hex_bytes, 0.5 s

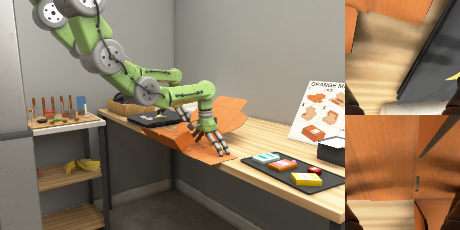R 146 394 1145, 8 99 6, -54 -1 84, 126, tips 18 -102 127, 18 103 128, -18 101 130, -18 -102 129. L 6 350 1529, 0 96 28, -77 -18 61, 126, tips 19 101 127, 18 -102 129, -18 -102 129, -18 101 130. Base. Camera 1211, 0 21 98, 100 1 0

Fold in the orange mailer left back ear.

80080080080080080000080080F7FE8007F180880080981F8007F07FEB1C8FC79984F8CC928000800800800800800800800800800800800800801801803
